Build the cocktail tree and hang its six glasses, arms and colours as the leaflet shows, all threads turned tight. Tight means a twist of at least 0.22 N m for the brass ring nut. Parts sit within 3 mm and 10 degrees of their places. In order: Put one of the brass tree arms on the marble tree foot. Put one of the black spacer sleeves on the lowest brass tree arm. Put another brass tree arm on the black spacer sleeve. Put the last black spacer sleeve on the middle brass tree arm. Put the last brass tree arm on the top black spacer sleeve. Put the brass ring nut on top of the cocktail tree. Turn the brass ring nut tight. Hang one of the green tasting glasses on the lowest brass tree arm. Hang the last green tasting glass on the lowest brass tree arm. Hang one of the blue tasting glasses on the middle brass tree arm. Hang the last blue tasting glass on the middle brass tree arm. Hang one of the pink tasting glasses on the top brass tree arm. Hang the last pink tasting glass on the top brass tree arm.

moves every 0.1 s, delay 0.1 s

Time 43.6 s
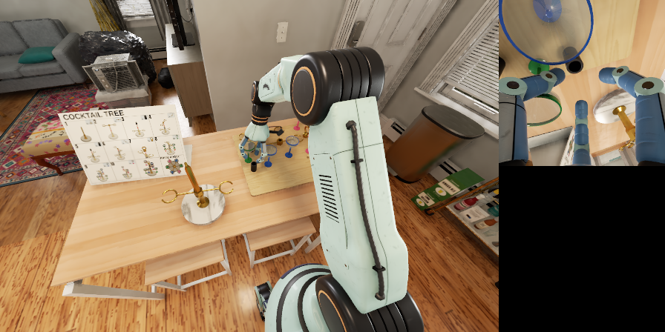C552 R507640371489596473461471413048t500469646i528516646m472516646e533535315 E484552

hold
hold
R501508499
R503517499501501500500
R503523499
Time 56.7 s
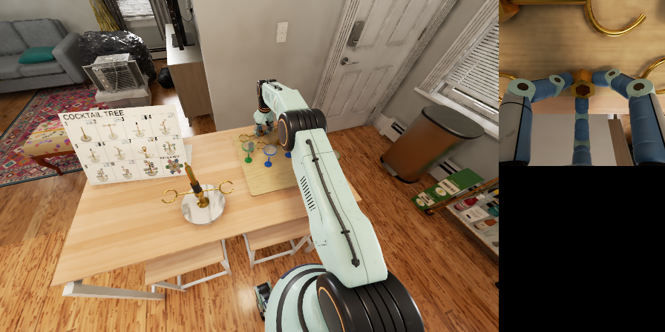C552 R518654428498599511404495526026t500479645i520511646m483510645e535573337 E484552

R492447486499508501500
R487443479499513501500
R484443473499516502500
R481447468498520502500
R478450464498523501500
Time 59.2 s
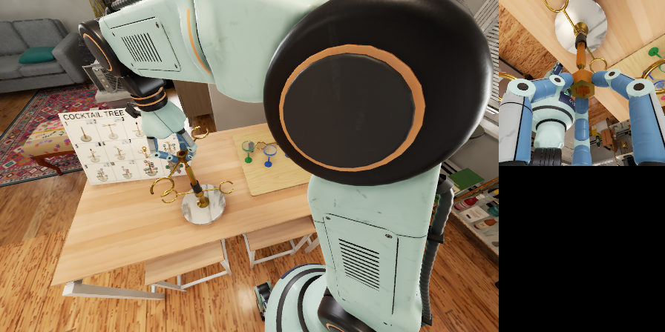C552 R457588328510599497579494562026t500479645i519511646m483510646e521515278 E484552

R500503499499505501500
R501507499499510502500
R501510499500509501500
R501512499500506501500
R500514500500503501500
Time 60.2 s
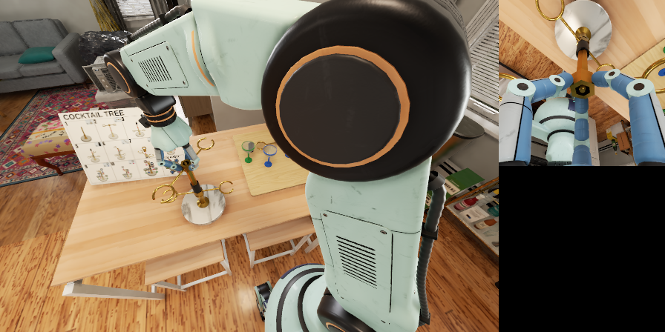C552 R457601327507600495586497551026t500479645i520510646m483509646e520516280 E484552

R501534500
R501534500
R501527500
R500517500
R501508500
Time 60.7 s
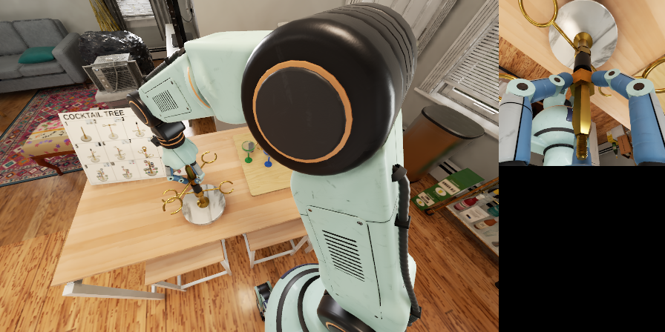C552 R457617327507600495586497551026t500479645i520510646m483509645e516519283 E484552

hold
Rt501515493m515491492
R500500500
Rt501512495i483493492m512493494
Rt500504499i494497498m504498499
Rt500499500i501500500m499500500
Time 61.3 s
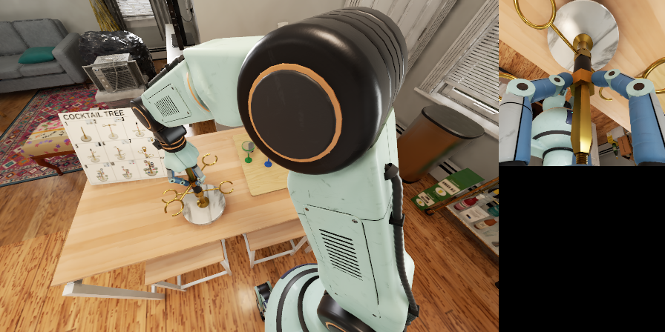C552 R457619327507600495586497551027t500478646i520510646m483509646e516519283 E484552

Rt500497500i503501500m498502500
Rt500495500i504502500m496502500
Rt500492500i506504500m492506500
Ri504504500
hold
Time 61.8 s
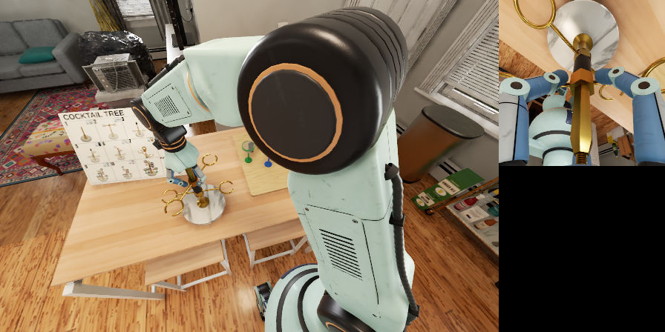C552 R457619327507600495586497551043t500470646i526514646m476514646e516519283 E484552

Rt500499501m498501501
Ri500501501
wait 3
R500489500
R500475500
R501458499
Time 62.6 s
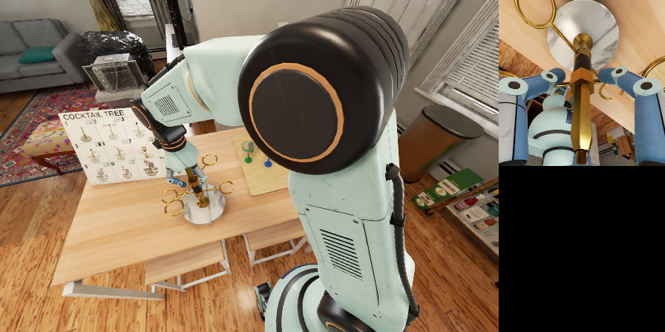C552 R457615327507600495586497551046t500469647i527516647m473515647e518518282 E484552

R501447500
R502446506500501499500
R505456515500502499500
R513478532500502500500
R521499547
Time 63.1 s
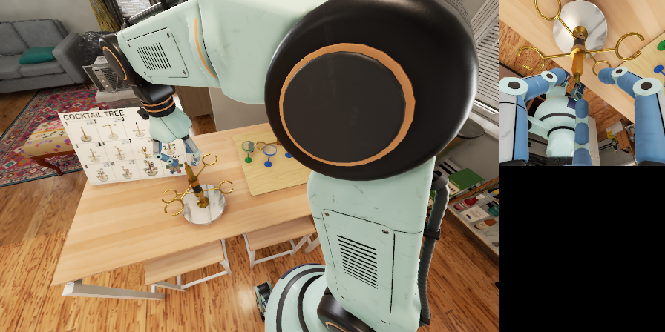C552 R459590332507600495587497549046t500469647i527516647m474515647e522516281 E484552

R527514553501500500500
R530522553502500501500
R531526553502499502500
R532528552
R531529551502499501500
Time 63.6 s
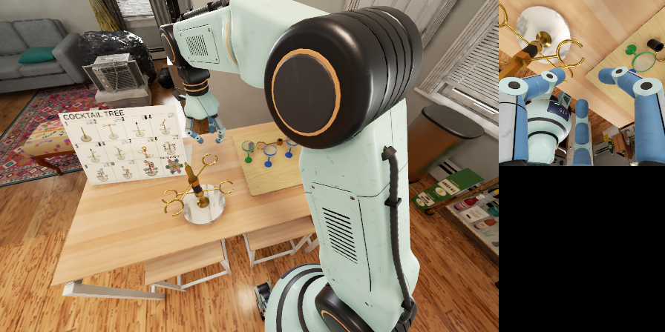C552 R474600360504600496587498550046t500469647i527516647m474515647e522523295 E484552

R531530551503499501500
R532531549503499502500
R532533548
R531535547502499501500
R530538544502500501500
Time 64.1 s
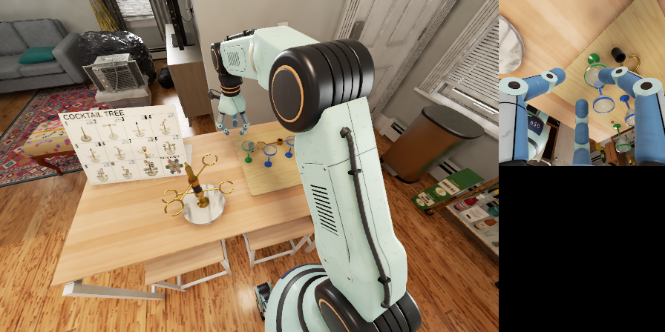C552 R491617387501600498586500551046t500469647i527516647m474515647e525535313 E484552

R529544535502503501500
R526547524502505500500
R519539511501505500500
R511527501501505500500
R505514497
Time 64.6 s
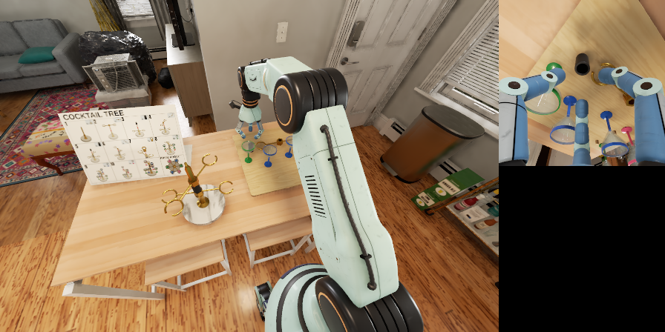C552 R504638400500600499589500545046t500469647i527516647m474515647e529546323 E484552

R501505498
hold
hold
R498508501
R497517501
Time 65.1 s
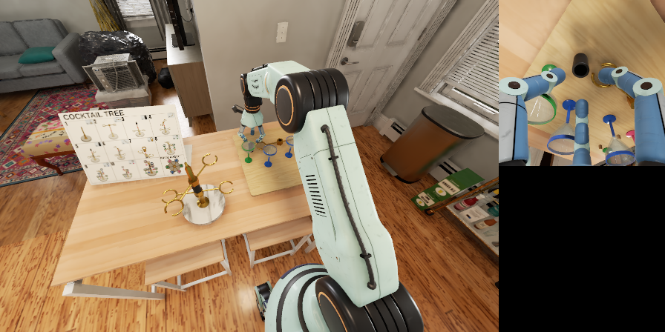C552 R504641400500600500590500544046t500469647i527516647m474515647e528546323 E484552

R497522501
R498522501
R499519500
R500514500
R500507500
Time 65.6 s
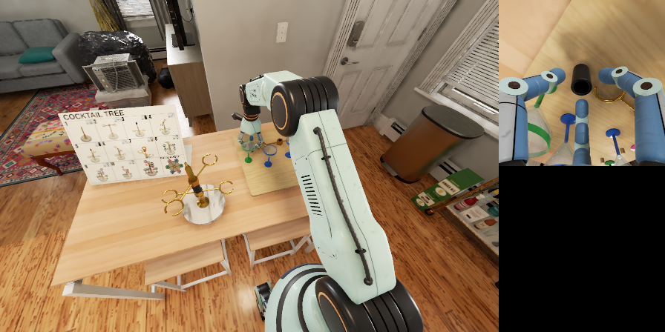C552 R503652400500600500590500544046t500469647i527516647m474515647e527551326 E484552

hold
hold
hold
Rt500513500i489493500m511494500
hold
Rt500513499i489493499m511493499
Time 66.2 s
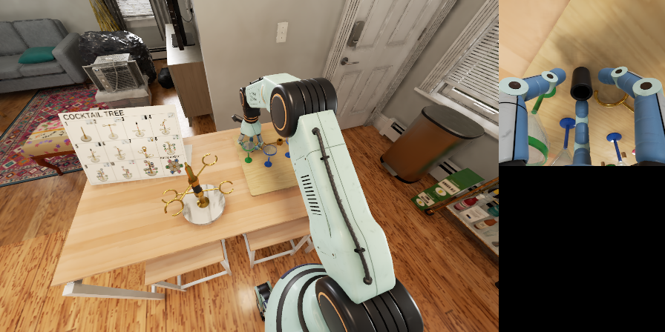C552 R503653400500600500590500544035t500475647i522513647m478513647e527551326 E484552

Rt500504499i494497498m506497498
Rt500507497i491495495m510494495
Rt500511495i486492492m514492492
Rt500511495
Rm513492493
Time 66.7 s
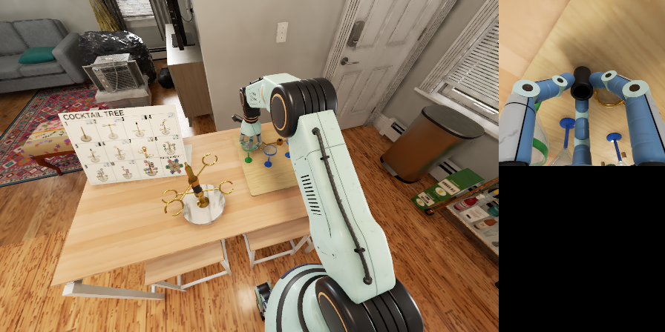C552 R503653400500600500590500544021t500482647i516509646m484510646e527551326 E484552

hold
hold
R500490500
R500478500
R498461504
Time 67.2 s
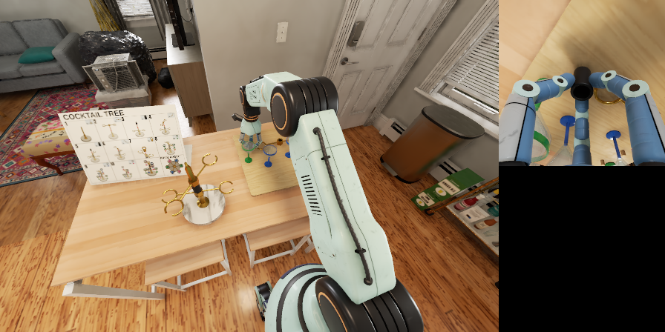C552 R503648400500600500590500544021t500482647i516509646m484510646e528549325 E484552

R495449508500501500500
R492443507499502500500
R489441502499502500500
R485444490500502500500
R482448478500501500500
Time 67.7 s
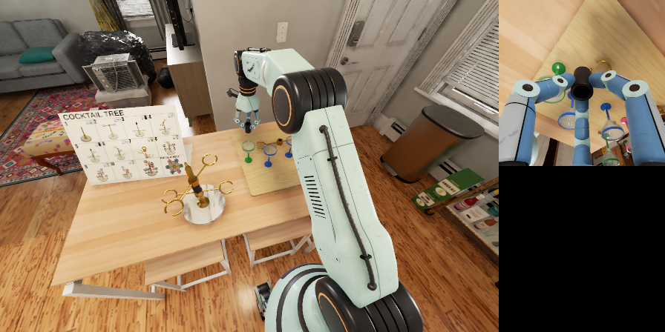C552 R498618401500600500591500541021t500482647i516509646m484510646e527542319 E484552

R479455467
R476461459
R474467454
R472472452
R471475451499499500500
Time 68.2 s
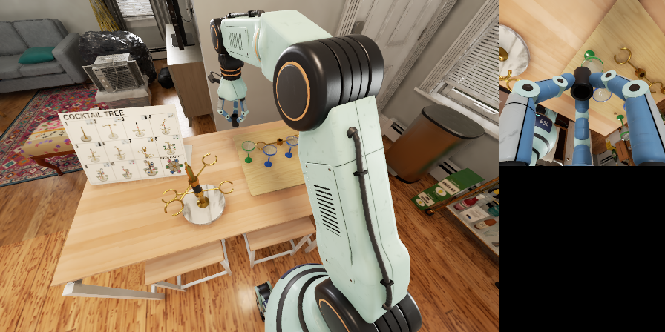C552 R485598379500600501591499541021t500482647i516509646m484510646e525526302 E484552

R472477450
R472479449
R472480448499499501500
R471483449
R471485449
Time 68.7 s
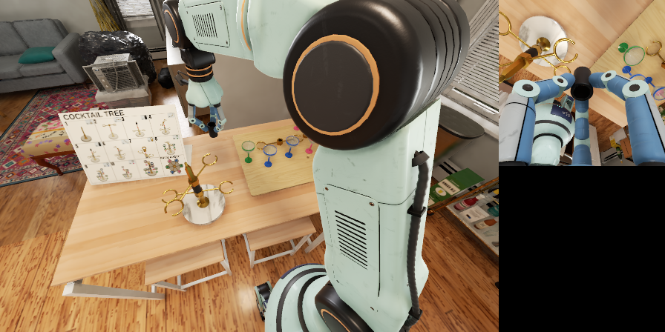C552 R470586351500600501591500542021t500482647i516509646m484510646e526516285 E484552

R472491449499499500500
R474496451
R480500461499499500500
R487503475t500511494i488494494m512491493
R493503489
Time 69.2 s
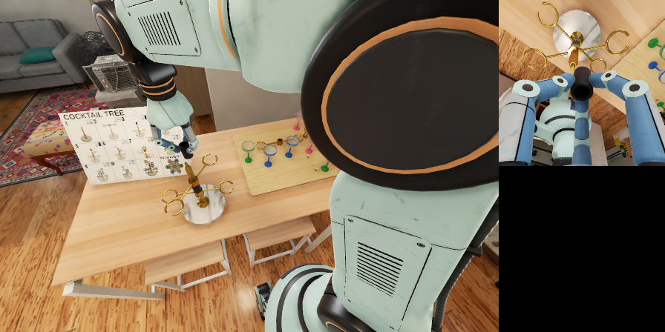C552 R459584330501600501590499544021t500482646i516509646m484510646e527512276 E484552

hold
R500500500499499501500
hold
hold
R499506500
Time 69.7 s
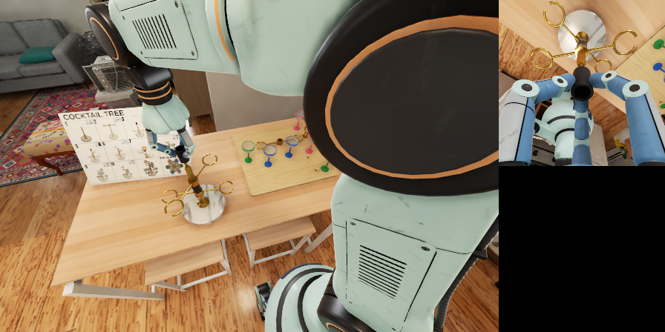C552 R457584328500600500590501545021t500482646i516509646m483509646e527512275 E484552

R498511500501500499500
R498513500
R499513500
R500514500
R500515500
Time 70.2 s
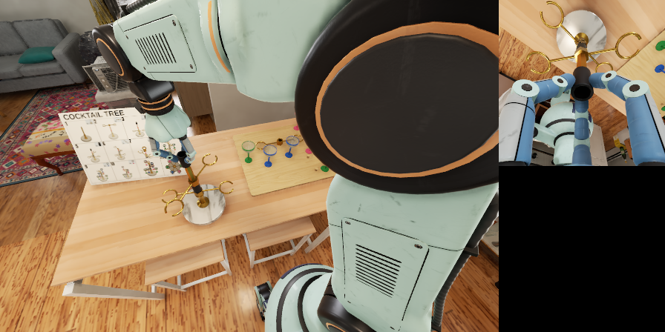C552 R457591328500600501590499545021t500482646i516509646m483509646e525513276 E484552

R500518500
R500521500
R500526500
R500528500
R500523500
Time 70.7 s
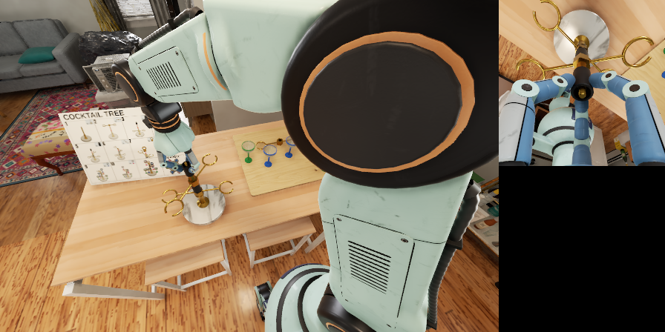C552 R457604328500600500590499544021t500482646i516509646m483509646e523514278 E484552

R500516500
R500508500
hold
R500500500
hold
Rt500508497i491494496m510494495
R500499500t500503499i497498499m503498499
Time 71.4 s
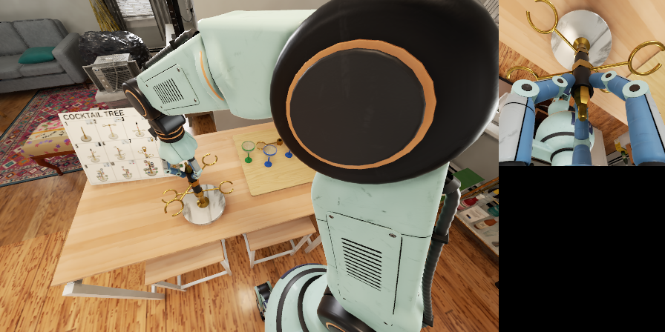C552 R457608328500600501590499545021t500482646i516509646m483509646e522515278 E484552

Rt500499500i501501500m499500500
R500499500t500497500i502502500m497501500
Rt500495500i504503500m496502500
Rt500488500i510506500m490506500
Rt500490500i508505500m492505500
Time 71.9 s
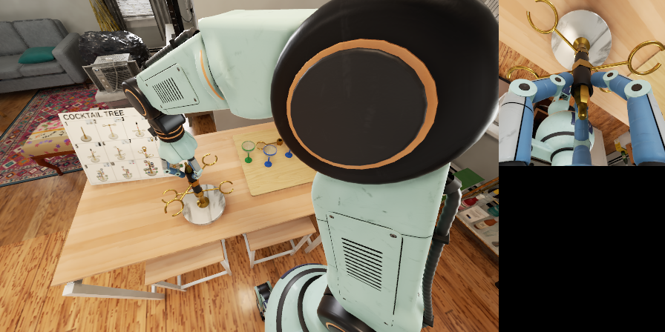C552 R457608328500600501590499545030t500477646i519512647m480511647e522515278 E484552

Rt500494500i506503500
hold
R500498500t500498500i502501500m498501500
R500489500m499501500
R500477500
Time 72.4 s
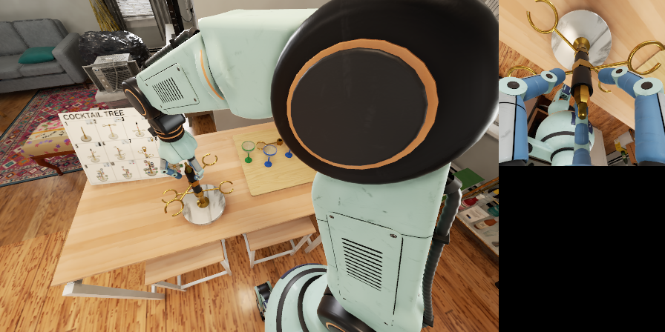C552 R457608328500600501590499545047t500469646i527516647m473516647e522515278 E484552

R501464499500499500500
R504458499500496500500
R512471497500486500500
R520489496500474499500
R526506495500465499500
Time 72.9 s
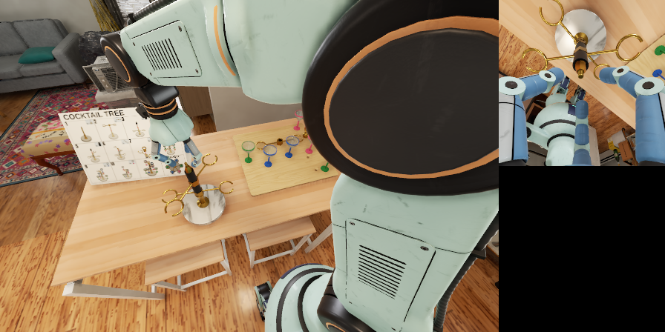C552 R460591327500600501582500558049t500467646i528516647m472516647e529511273 E484552

R529518495500460500500
R530525495500458500500
R528527495500458499500
R526529495500458499500
R523530496500458499500
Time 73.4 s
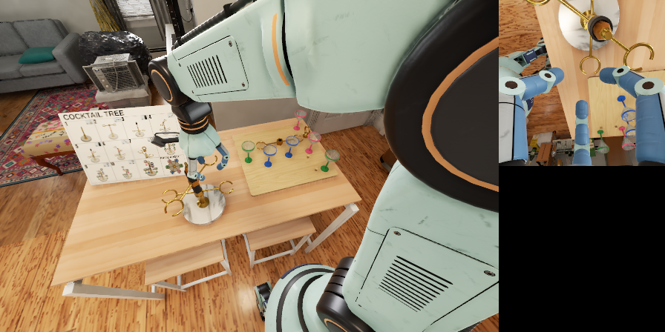C552 R476602324500600500519500598049t500467646i528516647m472516647e537508269 E484552

R518531496500458500500
R513532497500458500500
R507534499501458499500
R502536500501458499500
R498533500500462500500
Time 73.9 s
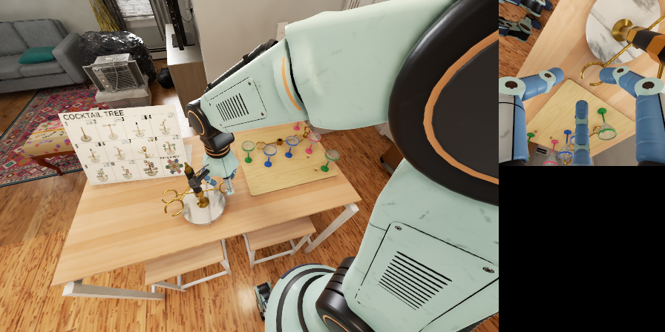C552 R483620323500600500443500582049t500467646i528516647m472516647e535510273 E484552

R497529501500468500500
R497524501500477500500
R498518501501487500500
R499515500501494500500
R500513499
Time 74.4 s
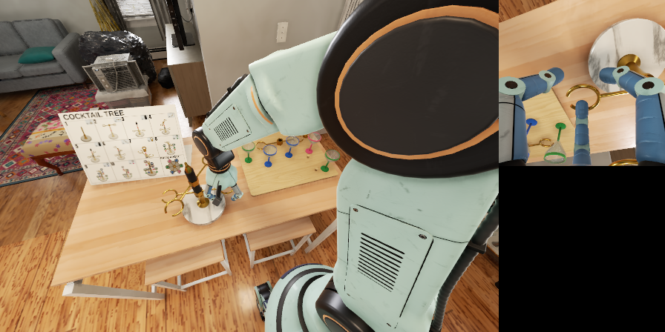C552 R482634323500600500413500549049t500467646i528516647m472516647e529513279 E484552

R500508500
hold
hold
hold
R501500497
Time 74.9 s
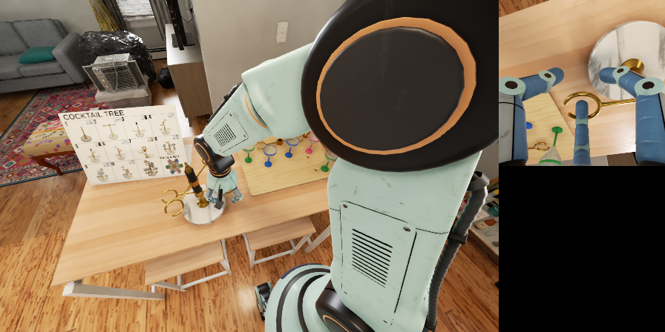C552 R482637323500600500413500549049t500467646i528516647m472516647e528513280 E484552

R502500494
R502500494
R502500495
R501500497
R501499498
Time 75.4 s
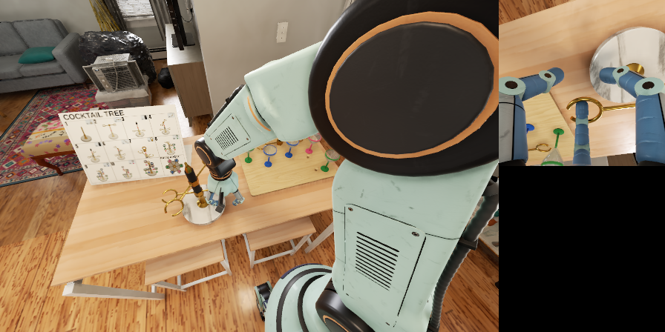C552 R483637320500600500413500549049t500467646i528516647m472516647e529513278 E484552

hold
R500500499
hold
hold
R500490504
R500479510
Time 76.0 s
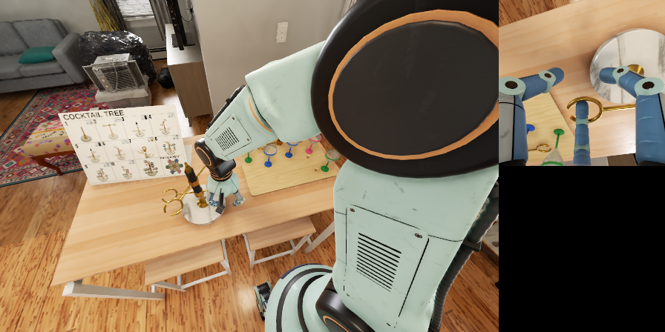C552 R483636320500600500413500549049t500467646i528516647m472516647e530512277 E484552

R506473523500498500500
R513473538500496500500
R521481549500494500500
R527491555500493500500
R530497557500492500500
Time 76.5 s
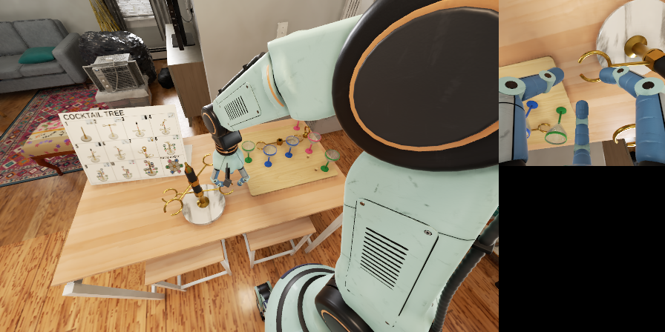C552 R490624339499600499410500543049t500467646i528516647m472516647e533513282 E484552

R531501556501492499500
R532503557501492499500
R532505556501492499500
R532507556501492499500
R532508555501492499500
